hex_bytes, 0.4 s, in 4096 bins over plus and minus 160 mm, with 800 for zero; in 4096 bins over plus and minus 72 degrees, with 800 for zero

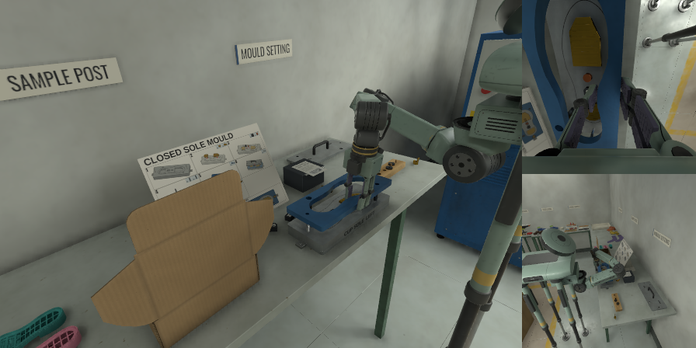R 237 433 676, -5 100 8, 62 10 -78, 37. Base. Camera 531, -4 44 90, 100 9 0

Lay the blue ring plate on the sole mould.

7FE83096C7FE8067F1CC8800800800
